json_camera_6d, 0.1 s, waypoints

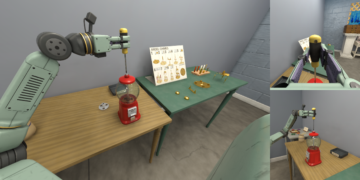R -52 -215 400, 71 -37 60, 70 39 -59, 30. Base. Camera 520, 0 -84 -55
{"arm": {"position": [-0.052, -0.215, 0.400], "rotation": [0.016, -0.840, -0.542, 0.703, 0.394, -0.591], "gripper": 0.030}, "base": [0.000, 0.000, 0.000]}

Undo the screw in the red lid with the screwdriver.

{"arm": {"position": [-0.052, -0.216, 0.401], "rotation": [0.025, -0.838, -0.545, 0.505, 0.481, -0.716], "gripper": 0.019}, "base": [0.000, 0.000, 0.000]}
